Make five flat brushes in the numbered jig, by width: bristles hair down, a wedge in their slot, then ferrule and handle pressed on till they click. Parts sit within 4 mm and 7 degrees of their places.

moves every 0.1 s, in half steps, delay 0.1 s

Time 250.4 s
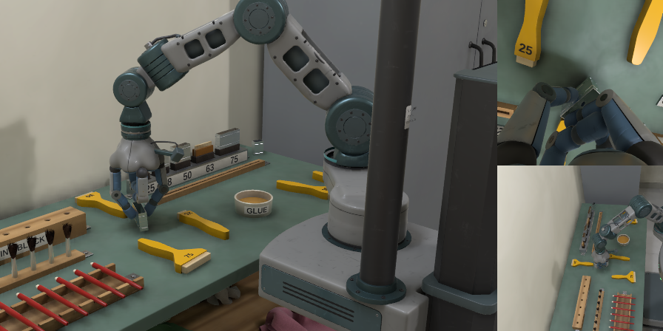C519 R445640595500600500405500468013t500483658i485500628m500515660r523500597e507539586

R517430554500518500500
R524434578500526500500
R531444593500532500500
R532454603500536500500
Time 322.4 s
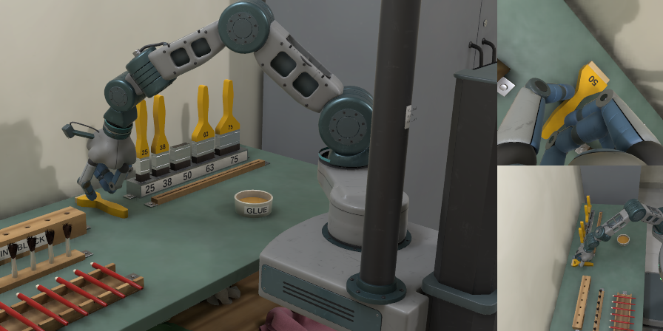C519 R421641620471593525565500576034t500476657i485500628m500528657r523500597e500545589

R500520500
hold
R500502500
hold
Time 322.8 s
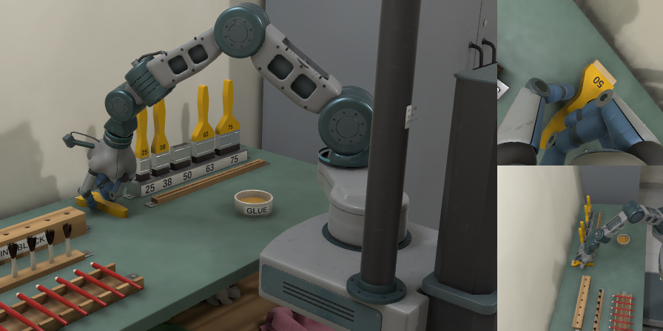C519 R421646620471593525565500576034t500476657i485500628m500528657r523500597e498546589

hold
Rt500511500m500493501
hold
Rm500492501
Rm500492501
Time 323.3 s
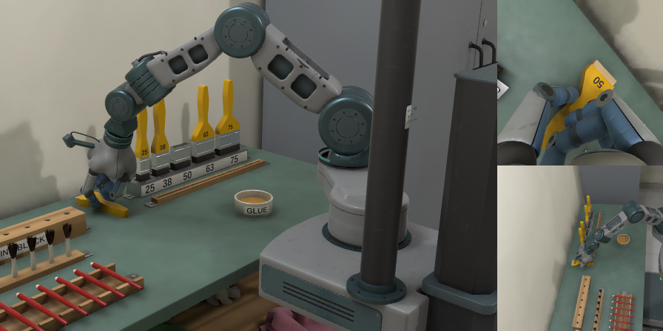C519 R421646620471593525565500576022t500483658i485500628m500524658r523500597e498546589

Rm500492500
Rm500491499
Rm500490498
Rm500489497
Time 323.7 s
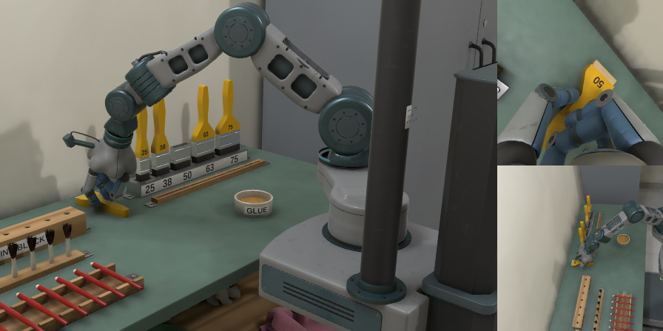C519 R421646620471593525565500576013t500485658i485500628m500517660r523500597e498546589

Rt500503499m500489496
Rt500505498
Rt500507497
Rt500509496
R500498500
R500478500
R503454500503498500500
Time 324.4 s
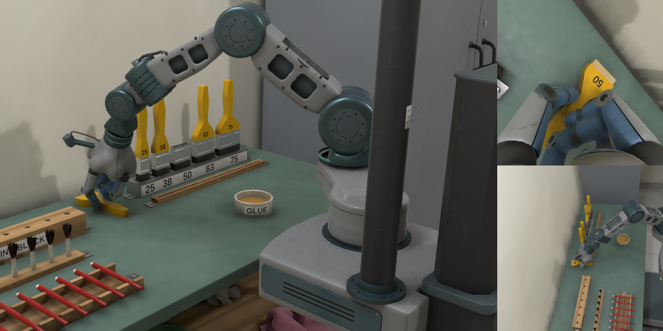C519 R421645620471593525565500576011t500485658i485500628m500515660r523500597e498546589

R511428503506490500500
R520410503510478499500
R535400507518462496500
R549400510528448494500
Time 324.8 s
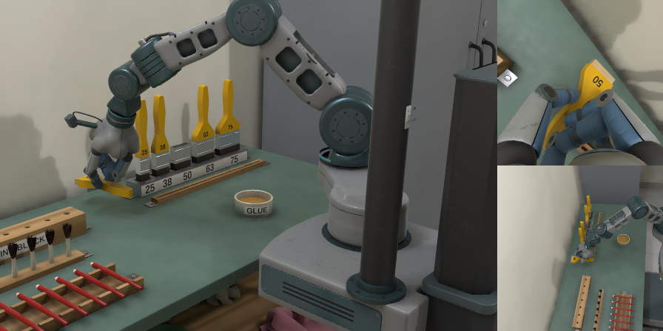C519 R423631621469591526558496581011t500486658i485500628m500516660r523500597e505539588

R561410513537438492500
R565424514541432490500
R565438517544430487500
R564448519547432485500
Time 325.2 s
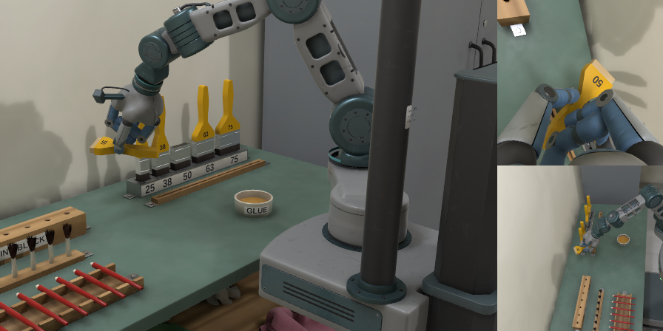C519 R435612623461586534518471594011t500486658i485500628m500516660r523500597e524529585

R564456519550434485500
R561464519551436483500
R559470523552438482500
R558474524555440479500
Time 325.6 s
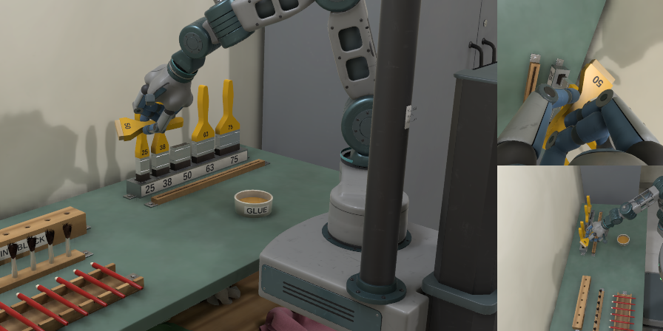C519 R448602628451577542470440574011t500486658i485500628m500516660r523500597e543523582

R556478526557442478500
R554482529558444476500
R549488530560448475500
R548492531560450475500
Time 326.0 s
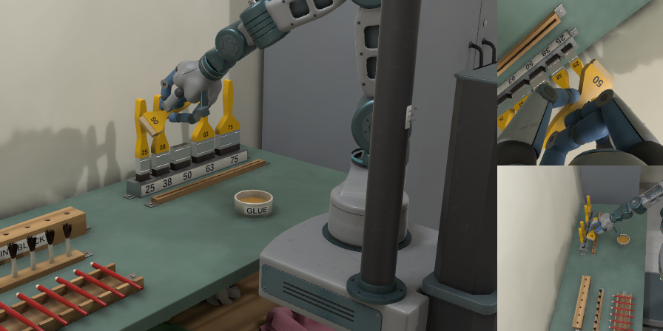C519 R460597633443566549437427525011t500486658i485500628m500516660r523500597e557521580

R544498536561452473500
R541502541565454472500
R531510545567456471500
R524516552567458471500
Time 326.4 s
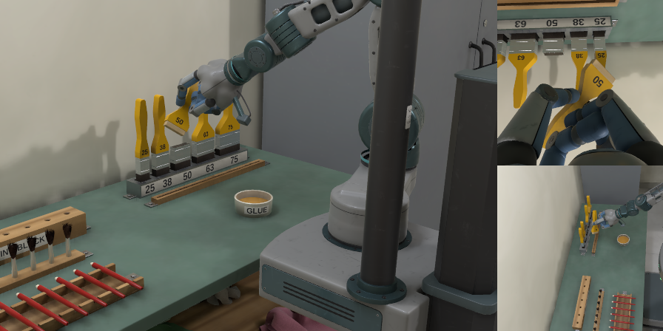C519 R470596641436554555425443468011t500486658i485500628m500516660r523500597e565521579

R507528567565462469500
R491542576562468472500e447526555
R470548575547478479500
R463546565530486487500
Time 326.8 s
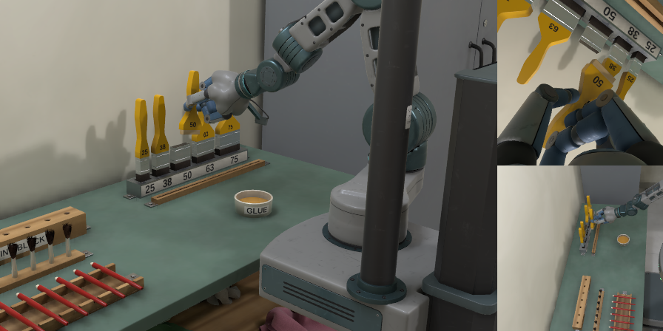C519 R471601655430541559431485429011t500486658i485500628m500516660r523500597e558524586

R460534548514494494500
R469524531506498497500
R483512514
R493504504
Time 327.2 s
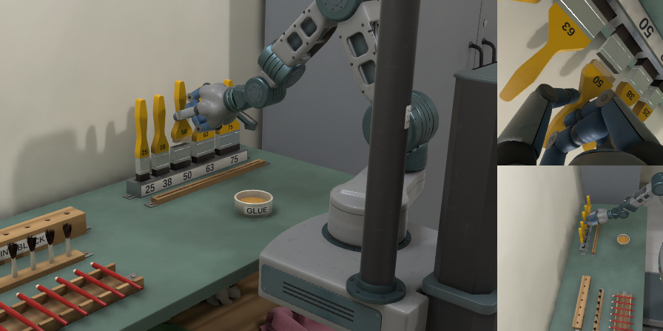C519 R465608665429537560435499424011t500486658i485500628m500516660r523500597e547530596

hold
hold
hold
R501502499500496503500
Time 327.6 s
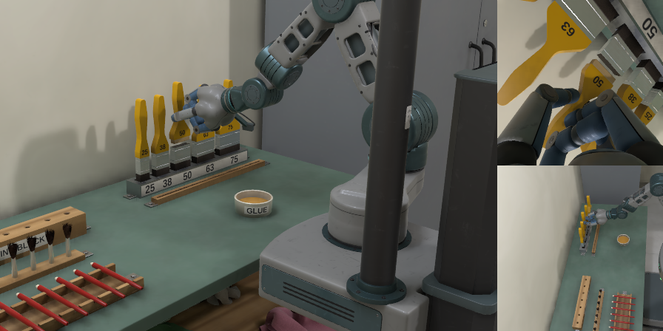C519 R463609666429537560435500424011t500486658i485500628m500516660r523500597e546531597

R503504500499494504500
R506506503499494504500
R503506500499494504500
R501508499
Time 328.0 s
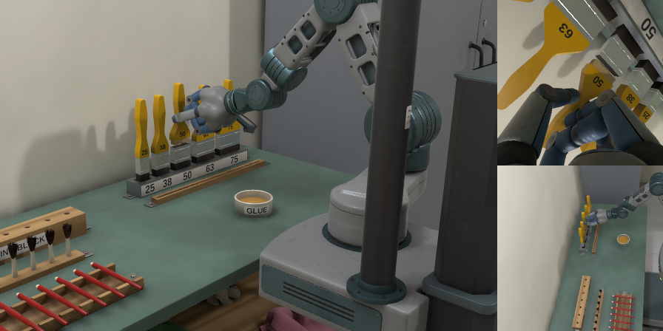C519 R464610667426536557438497421011t500486658i485500628m500516660r523500597e547532599

R501510501499498501500
R501510501
R500512500
R500512500
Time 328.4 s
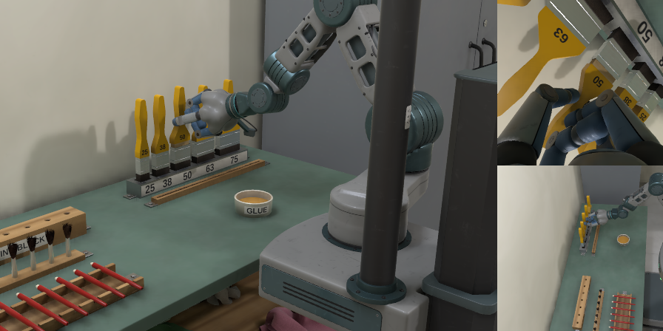C519 R464612667425535556439496421011t500486658i485500628m500516660r523500597e547533601

R500510500
R500510500
R500512500
R500512500
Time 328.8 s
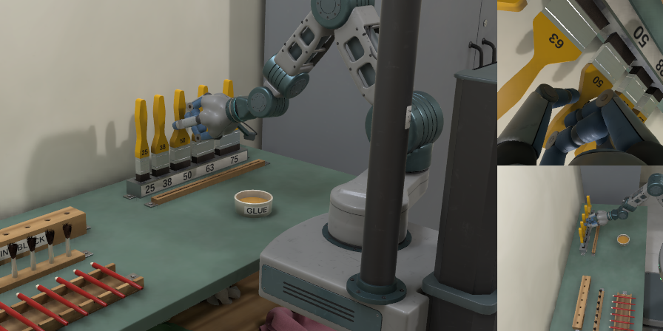C519 R464614667425535556439496421011t500486658i485500628m500516660r523500597e546534602

R501516499
R500520500t500500499
R499518499
R500518500t500501499
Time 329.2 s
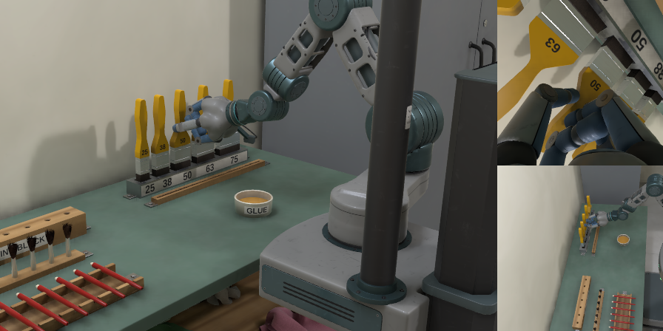C519 R464616667425535556439496421011t500486658i485500628m500516660r523500597e545535603

R501520499t500504499
R503524500t500506499
R501528499t500508499
R500532500
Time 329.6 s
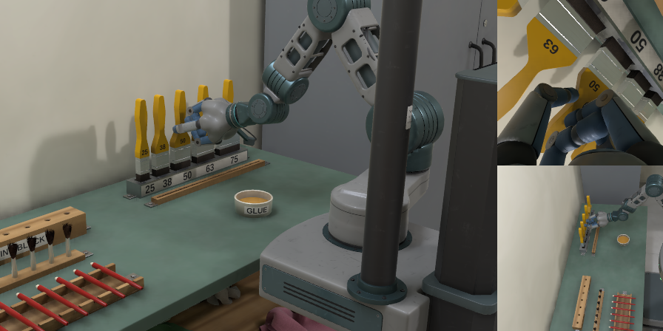C519 R464617667424533556439496421012t500485658i485500628m500515660r523500597e544536604

R497502503500500500500
R500502500497500497500t500501498
Rt500501496
Rt500500495
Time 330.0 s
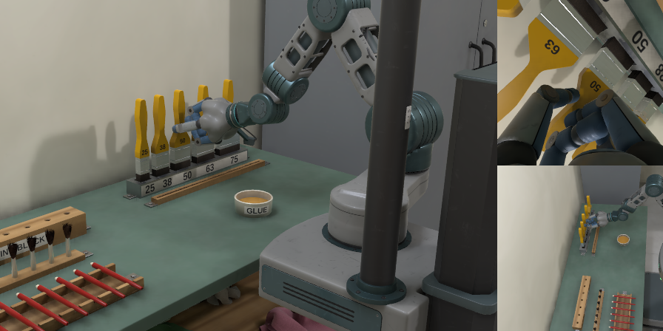C519 R464617667425533556439496421012t500485659i485500628m500516661r523500597e545536604

Rt500503494
R500504500t500507496
Rt500510498
Rt500502503m500495498
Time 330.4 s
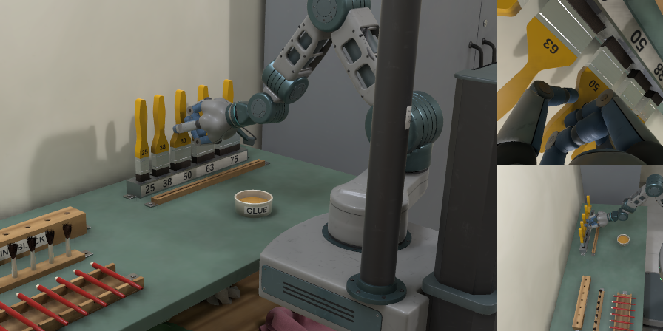C519 R464617667424534556439496421012t500484655i485500628m500514660r523500597e545536603

R501504499499500496500t500487499m500508500
Rt500489498m500508500
R500504500499500499500t500490497
Rt500497499m500505500
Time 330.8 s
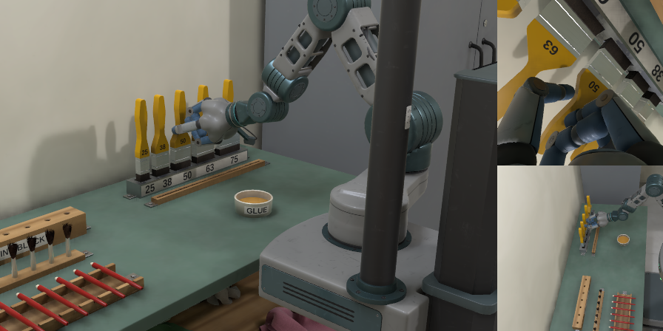C519 R464617667425535556439497421027t500475655i485500628m500521660r523500597e545536603

Rt500500501m500501499
Rt500501502m500499498
Rt500501502
hold
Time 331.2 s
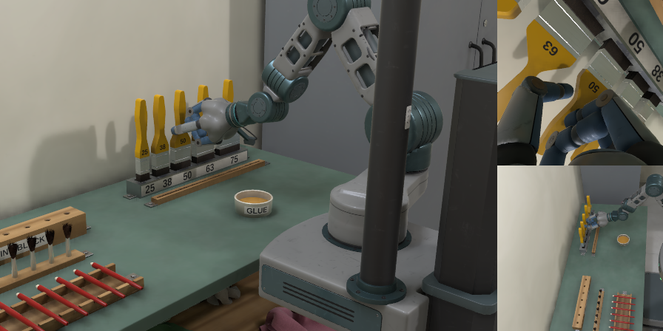C519 R464617667425535556439496421030t500474656i485500628m500522659r523500597e545536603

Rt500500501m500500499
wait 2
R517494486
R534486469
R550474456497498497500
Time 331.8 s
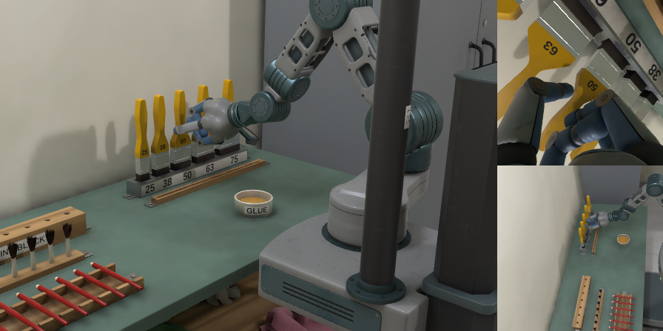C519 R466617665425536556439496421030t500474657i485500628m500522658r523500597e546535602

R557464449492498491500
R560450447483500480500
R558440448476500470500
R550440456472500466500
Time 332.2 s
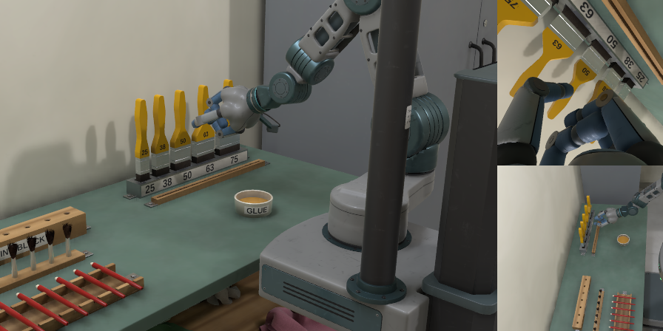C519 R478608654429547552439496421030t500474657i485500628m500522658r523500597e559526590

R537450469472500469500
R518468485477500474500
R504486496485500482500
R499496501490500490500
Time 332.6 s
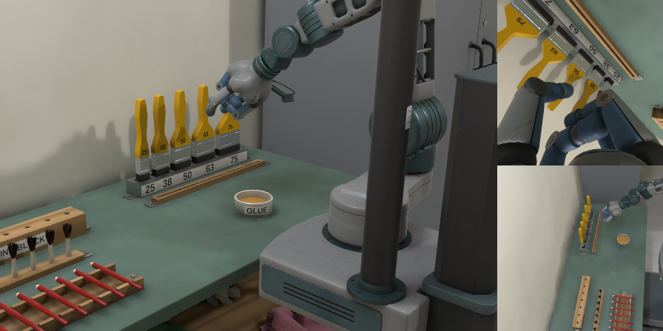C519 R485600648441568542438494422030t500474657i485500628m500522658r523500597e571521578

hold
hold
hold
hold
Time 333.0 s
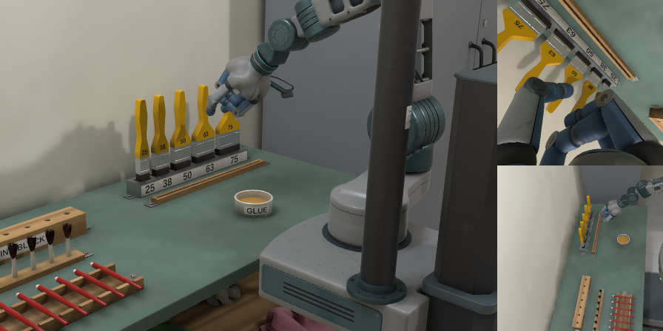C519 R485600648443571540438494422030t500474657i485500628m500522658r523500597e570521579

hold
hold
hold
hold
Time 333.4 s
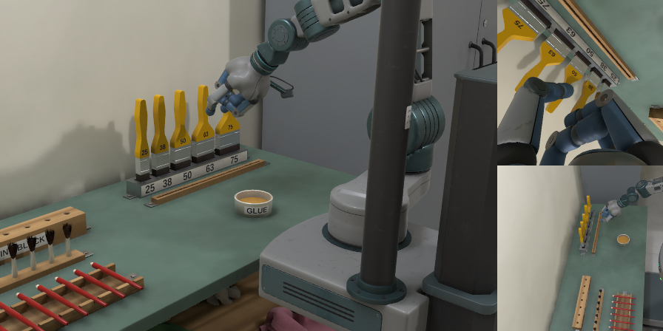C519 R485600648443571540438494422030t500474657i485500628m500522658r523500597e570521579

hold
hold
hold
hold
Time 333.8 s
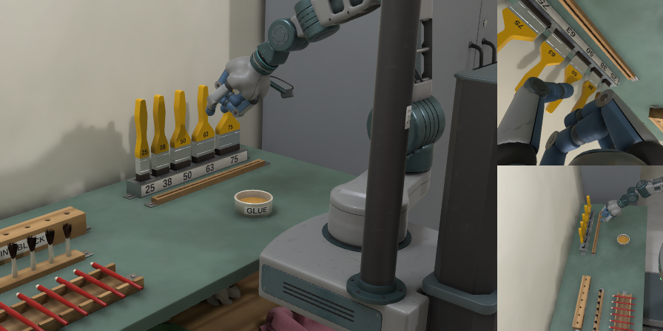C519 R485600648443571540438494422030t500474657i485500628m500522658r523500597e570521579

done
